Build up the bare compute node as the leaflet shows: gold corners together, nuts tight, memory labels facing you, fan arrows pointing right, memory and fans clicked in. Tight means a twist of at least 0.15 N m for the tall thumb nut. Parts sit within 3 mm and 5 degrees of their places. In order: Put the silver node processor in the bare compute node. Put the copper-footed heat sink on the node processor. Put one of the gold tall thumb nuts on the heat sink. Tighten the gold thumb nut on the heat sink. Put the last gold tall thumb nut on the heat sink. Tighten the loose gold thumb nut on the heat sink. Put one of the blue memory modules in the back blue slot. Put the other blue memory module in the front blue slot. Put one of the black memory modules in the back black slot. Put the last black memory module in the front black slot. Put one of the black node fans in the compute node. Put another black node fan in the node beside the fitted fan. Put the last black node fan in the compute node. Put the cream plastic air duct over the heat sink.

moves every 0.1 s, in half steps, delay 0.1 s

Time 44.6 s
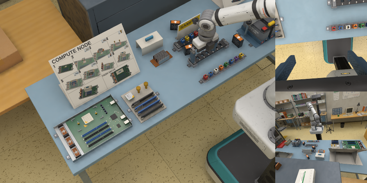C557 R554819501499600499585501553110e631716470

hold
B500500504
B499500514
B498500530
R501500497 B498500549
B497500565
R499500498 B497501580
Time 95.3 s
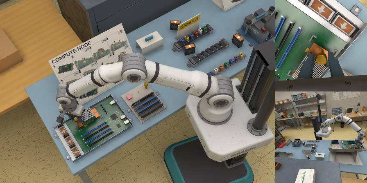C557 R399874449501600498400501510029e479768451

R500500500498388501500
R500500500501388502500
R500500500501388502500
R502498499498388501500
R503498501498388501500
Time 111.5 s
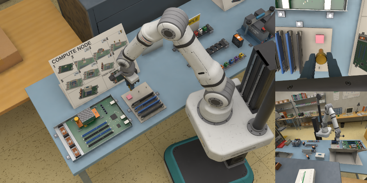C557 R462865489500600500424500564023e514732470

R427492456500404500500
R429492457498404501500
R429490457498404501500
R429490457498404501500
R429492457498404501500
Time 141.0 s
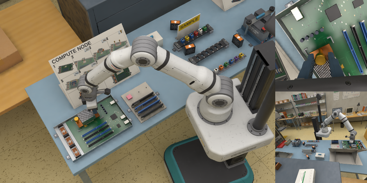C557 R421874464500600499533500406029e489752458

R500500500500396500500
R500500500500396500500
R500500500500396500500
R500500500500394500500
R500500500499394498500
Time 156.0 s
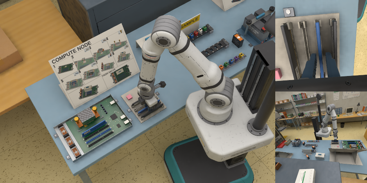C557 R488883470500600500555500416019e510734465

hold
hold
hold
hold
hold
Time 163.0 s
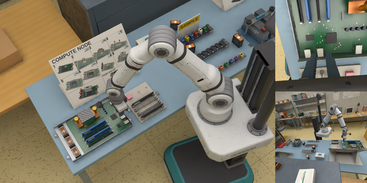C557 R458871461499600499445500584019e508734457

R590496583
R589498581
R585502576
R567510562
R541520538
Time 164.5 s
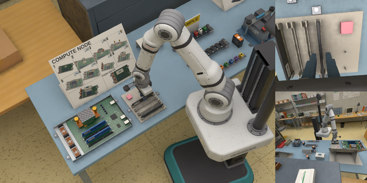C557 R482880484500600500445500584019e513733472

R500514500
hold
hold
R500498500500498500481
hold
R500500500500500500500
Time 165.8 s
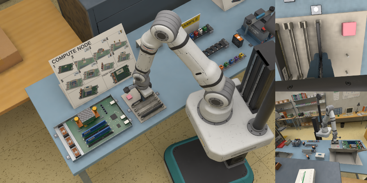C557 R482883484500600500445500584005e510736473

R489444490
R478448483
R475466483
R478484483
R467490474
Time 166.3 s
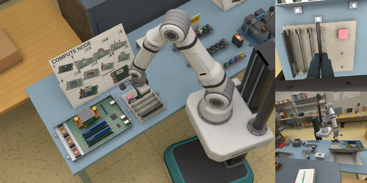C557 R477871480500600500445500583005e518729467

R448486459
R426480442
R409476430
R400476423
R399476422
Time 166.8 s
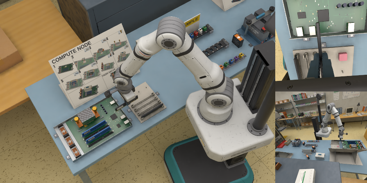C557 R460866466500600500445500583005e514731460

R399478422
R399480422
R399496422
R403516424
R425544441
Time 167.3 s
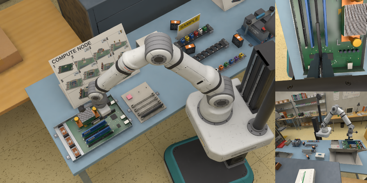C557 R430863443500600499445501583005e499742447

R452562461
R478562483
R492550495
R500528500
R501508502
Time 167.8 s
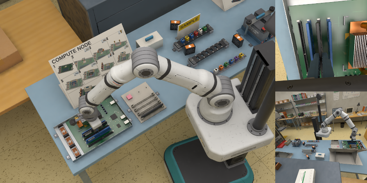C557 R424877437500600499445501583005e490752444

hold
hold
R501508502
R503518501
R502520499
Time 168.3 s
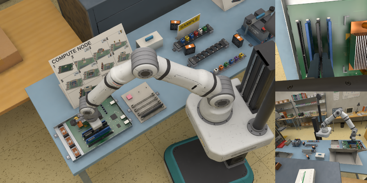C557 R424879438500600499445501583005e489753444

R500518500
R500518500
R500518500
R500518500
R500526500
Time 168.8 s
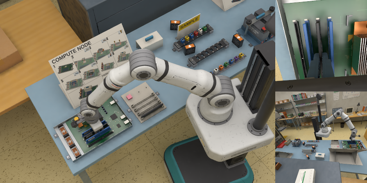C557 R424882438499600499445500583005e487755444

hold
hold
R500516500
R500506500
R500500500
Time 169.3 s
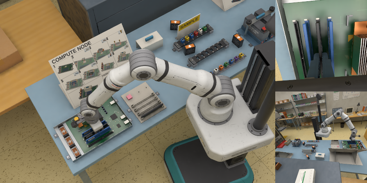C557 R424882438500600499445500583005e487755444

R500494500
hold
hold
R500494500500500500510
R500494500500500500509
hold
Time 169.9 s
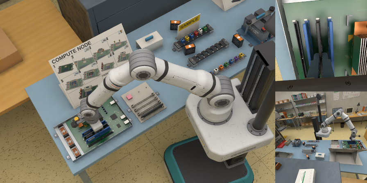C557 R424882438500600499445500583006e487755444

hold
hold
hold
R503488501
R503468501
R519458507500500500505
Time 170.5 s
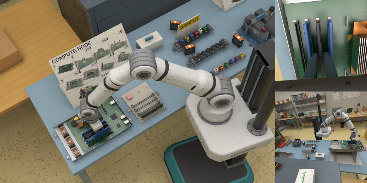C557 R424880438500600499445501583014e488754444

R544458517
R572468528
R597482538
R612494543
R616498546
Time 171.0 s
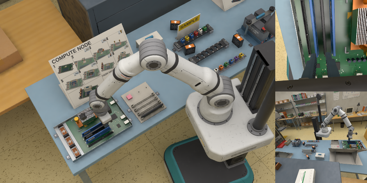C557 R438872443499600499445500583019e499742447

R616498546
R616498546
R616498546
R616498546
R613498545
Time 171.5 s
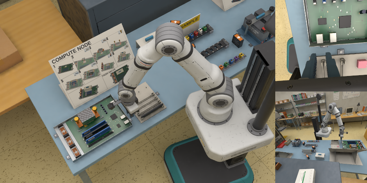C557 R469871456499600499445500584019e514730454

R606500542
R587508533
R552520519
R522522510
R507512503
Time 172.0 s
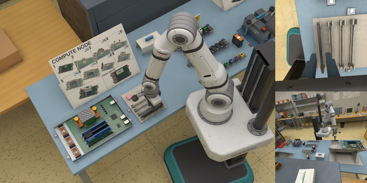C557 R494873465499600499445500584019e522726460

hold
hold
hold
R498518501
R500536500
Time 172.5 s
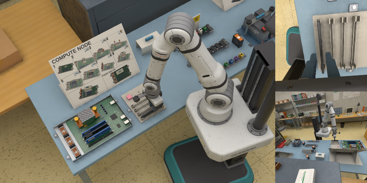C557 R494874465500600500445500584019e521726460

R499542498
R499536498
R500520500
R501506502
hold
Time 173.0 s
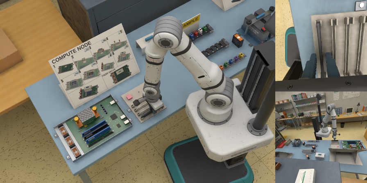C557 R494883465500600500445500584019e511733462

R502500499500500500481
hold
R500500500
hold
hold
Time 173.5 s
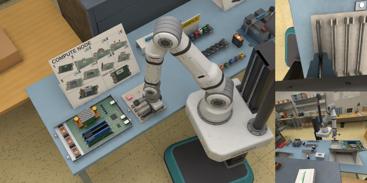C557 R494883465500600500445500584006e511733462

hold
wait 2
R500478500
R497458499500504500500
R489446493500518500500
R473448484500538500500
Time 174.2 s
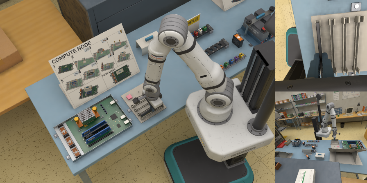C557 R494877465500600500447500585005e516729461

R452460473500562500500
R439476467500580500500
R432488463500588500500
R431494461500592500500
R433496461500594500500
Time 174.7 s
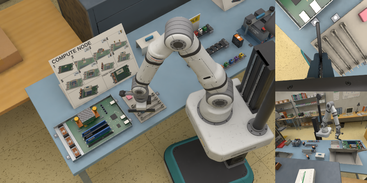C557 R480870457500600500510500599005e521726455

R433496461500594500500
R432496463501592502500
R431496461501592502500
R433496461499594503500
R433498461498594501500
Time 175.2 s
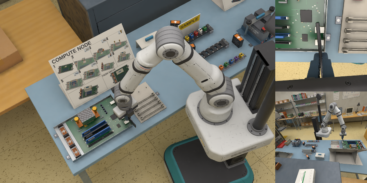C557 R461869446501600501582499557005e512731449

R433498461498592501500
R431500461501592502500
R431500461501592502500
R433498461499592503500
R433498461499594503500
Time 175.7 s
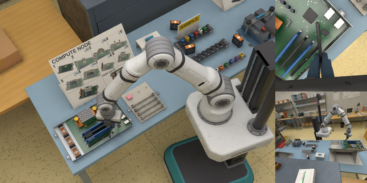C557 R441868435500600500594500467005e502739443

R436502462498590501500
R442516468500578500500
R454530475500564500500
R473538484499538503500
R490538492499514503500
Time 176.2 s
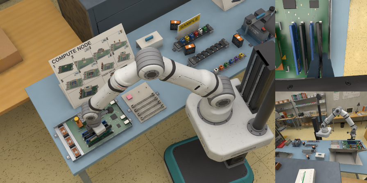C557 R428873427501600499557499418005e494747439

R500524500
hold
hold
hold
hold
R500508500
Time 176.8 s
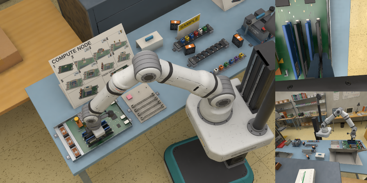C557 R428877427500600499555499417005e491751438

R502518499
R502520499
R500518500
R500518500
R500518500
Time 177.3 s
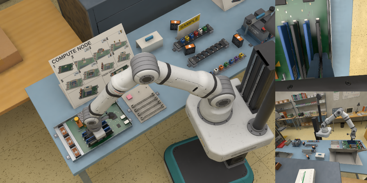C557 R428882427500600499555499417005e490753438

R500518500
R500526500
hold
hold
R502516499
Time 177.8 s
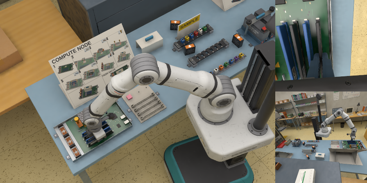C557 R428882427500600499555500417005e489754438

R502506499
R502500499
R500494500
hold
R500492500
hold
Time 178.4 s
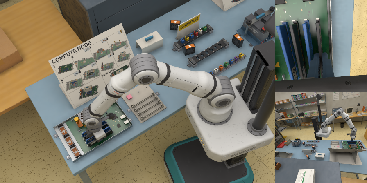C557 R428882427500600499555499417005e489754438

hold
R500492500500500500510
R500492500500500500509
hold
R503498501
R503492501
R504470502
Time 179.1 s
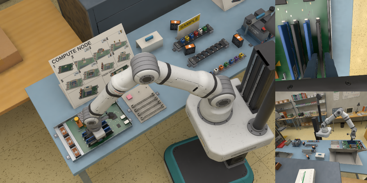C557 R428881427500600499555500417014e489753438

R515454517500500500528
R534456540500502500500
R557468565500504500500
R576482587500506500500
R585492595500506500500
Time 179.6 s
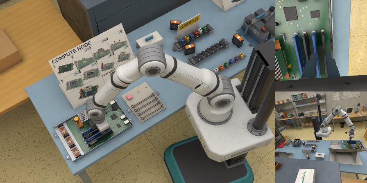C557 R437871437499600499554500416028e500741446

R588496599502506499500
R588496599501506497500
R588494599501506497500
R586494600500506500500
R586494600500506500500
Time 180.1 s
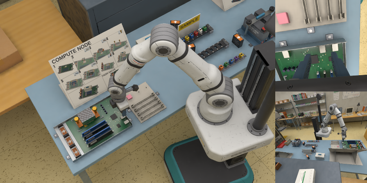C557 R460870464500600499548499413042e512732460

R589494600502506499500
R589496600502504499500
R586496600502504499500
R586494600502506499500
R586494600502506499500
